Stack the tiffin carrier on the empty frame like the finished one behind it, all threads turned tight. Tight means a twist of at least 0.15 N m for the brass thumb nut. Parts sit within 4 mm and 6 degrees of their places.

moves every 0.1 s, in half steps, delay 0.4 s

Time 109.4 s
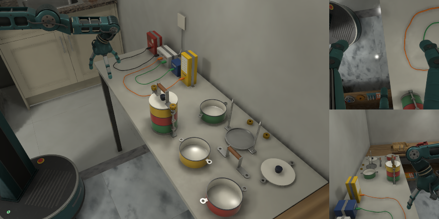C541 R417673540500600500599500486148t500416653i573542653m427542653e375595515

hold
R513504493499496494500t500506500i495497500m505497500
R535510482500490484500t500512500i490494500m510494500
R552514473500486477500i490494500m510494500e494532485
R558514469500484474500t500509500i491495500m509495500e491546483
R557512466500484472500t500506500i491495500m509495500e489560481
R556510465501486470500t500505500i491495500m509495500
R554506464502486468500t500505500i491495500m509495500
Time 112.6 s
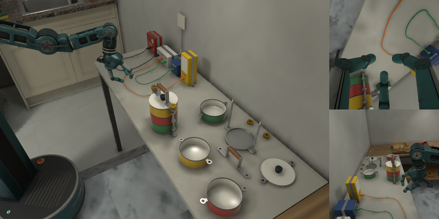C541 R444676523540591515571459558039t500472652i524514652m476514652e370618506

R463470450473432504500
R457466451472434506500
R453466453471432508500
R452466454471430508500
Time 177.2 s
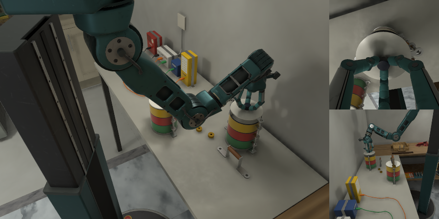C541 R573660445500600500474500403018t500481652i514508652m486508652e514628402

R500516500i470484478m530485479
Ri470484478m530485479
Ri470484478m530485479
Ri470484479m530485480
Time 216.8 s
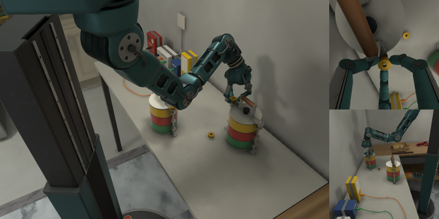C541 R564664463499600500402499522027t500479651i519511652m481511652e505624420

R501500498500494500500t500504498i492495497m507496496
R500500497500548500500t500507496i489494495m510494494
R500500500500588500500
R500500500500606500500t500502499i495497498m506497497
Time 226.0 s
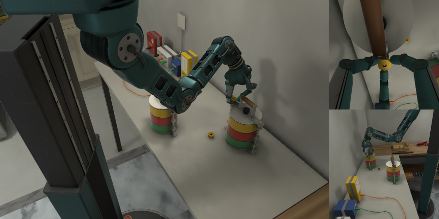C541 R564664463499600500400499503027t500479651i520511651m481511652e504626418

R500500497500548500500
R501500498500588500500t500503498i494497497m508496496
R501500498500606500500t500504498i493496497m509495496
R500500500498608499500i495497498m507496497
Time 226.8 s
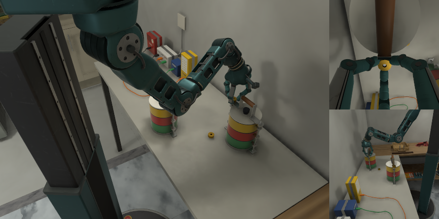C541 R564665462500600500400500509023t500482651i518510651m482510652e504627416

R498500499500404500500t500499500
R500498497500394500500t500500501i502501501m501499500
R501498498502390501500t500499501i500500501
R502500501503400500500t500503499i496498499m505497498
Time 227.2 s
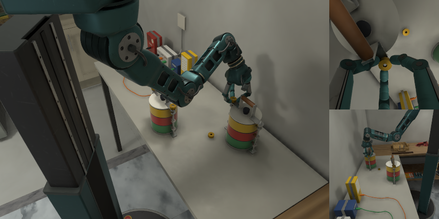C541 R564665463500600500408500539026t500480651i519511651m481511652e506623422

R502500501501442498500t500506497i491495496m509495496
R501500498500492500500t500507497i491495496m510494495
R501500498500548500500t500505498m508495496
R500500500500588500500t500503499i495497498m507496497
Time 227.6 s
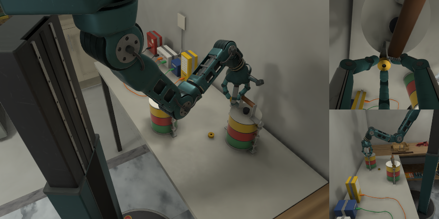C541 R564664462499600499407499464028t500479652i520512652m481511652e504629414

R500500500500606500500
R500500500500608500500m506497498
R500498500498600499500t500501499i498499499m502499499
R500498500498578499500t500499500i501500500m499500500
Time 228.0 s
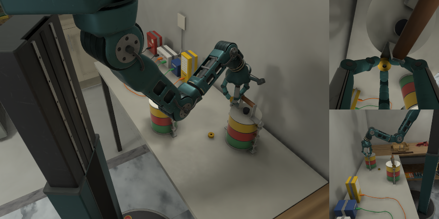C541 R564665462499600500402499480023t500482651i518510651m482510651e503628414

R502500501500512500500t500499500m499501500
R500500500500442500500
R498500499500402500500
R498498499500392500500t500497501i502501501m501500501
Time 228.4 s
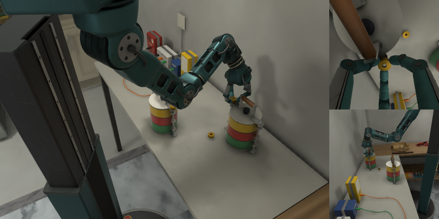C541 R564665462500600500412500548024t500481651i519511651m482511652e507623422

R500500500502392501500m503498501
R501500498502400501500t500500501i499499500m502499499
R503500500501440498500t500505499i493496498m506497497
R501500498501492498500t500509497i489494495m509495495
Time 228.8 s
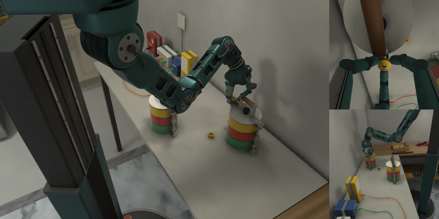C541 R564664462499600499400499502026t500480651i519511651m481511652e504626418

R501500498500548500500
R500500500500588500500t500503498i496498498m506497497
R500500500500606500500m507496497
R500498500500608500500m506497498
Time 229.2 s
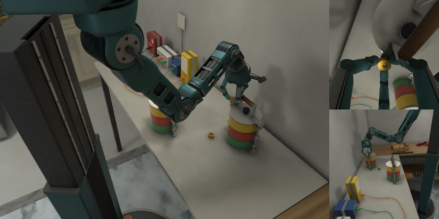C541 R564665463500600499414500449024t500480652i518510651m482510652e504630412

R500498500498600499500t500501500i498499500m502499500
R502498501498580499500t500500501i500500499m499500500
R502500501500512500500t500499500i501500500m499501500
R499500502500442500500t500498500m499501500
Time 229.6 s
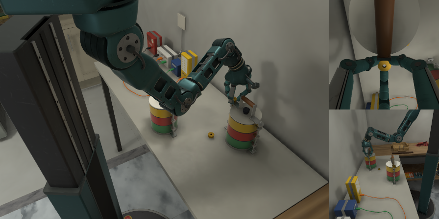C541 R564665462499600500402499519023t500481651i517510651m482510652e505626418

R498500499500402500500m499501500
R498500499500392500500t500501501i502501501m502499500
R501500498502396501500t500500501i499500500m502499499
R503500500502408501500t500504499i495497499m506496498
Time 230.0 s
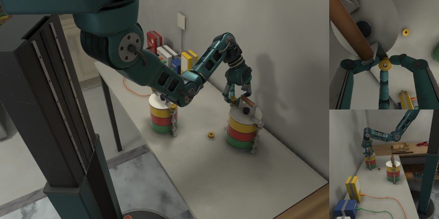C541 R564665462499600500408500539025t500480652i519511651m481511652e506623422

R503500500501444498500t500507497i490494496m510494496
R501500498501480498500m510494495
Ri492495496m510494495
R501500498500500500500
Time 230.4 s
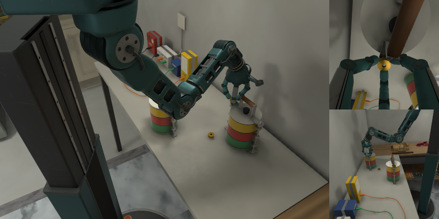C541 R564664462499600500406499466026t500479652i519511652m482511652e503629414

Rt500502499i495497498m506497498
R501500498500508500500
R500500497500544500500t500503498i494497497m507496496
R498500499499582502500t500503499i495497498m507496497
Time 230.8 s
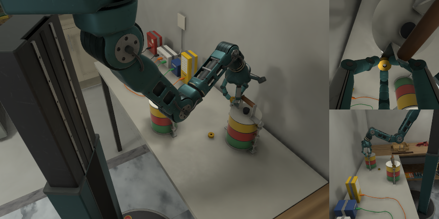C541 R564665463500600500413500451022t500481651i517510651m483510652e503630411

R500500500499602502500i496498498
R500500500498606499500t500503499m505497498
R500500500498598499500t500501499i499499499m502499499
R500500500498578499500t500499500i500500499m499500500
R502500501500510500500t500498500i501500500m499501500
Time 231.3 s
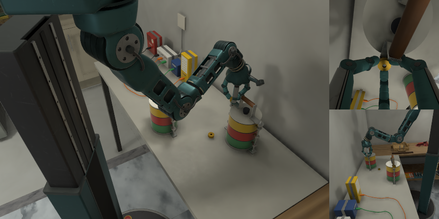C541 R564665462499600500402499479023t500480651i517510651m482510652e503629414

R502500501500442500500m499501500
R498500499500404500500
R498498499500394500500t500501501i502501501m501499501
R501498498503394500500t500500501i499500500m502499499
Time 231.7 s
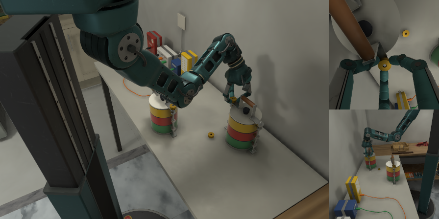C541 R564665462500600500412500548025t500480651i518510651m482511652e506623422

R503500500503402500500t500504499i495497498m506496498
R502502501501442498500t500507497i490494496m510494495
R501502498500492500500t500507497i490494496m510494495
R500500497500548500500
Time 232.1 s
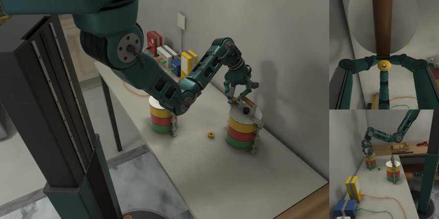C541 R564664462499600499402499481027t500479652i519511652m481511652e503629414

R500500497499588502500t500504498i493496497m508495496
R498500499498604499500t500505498i492496497m509495496
R500500500498604499500t500504498i494496497m507496497
R500500500500598500500t500501499i498499499m502499499
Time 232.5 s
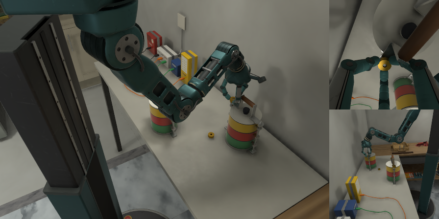C541 R564665463500600500413500451022t500481651i517510651m483510652e503630412

R500500500500578500500t500499500i501500500m499500500
R500500500498510499500t500499500m499501500
R500500500500442500500t500498500i501501500m499501500
R498500499500406500500
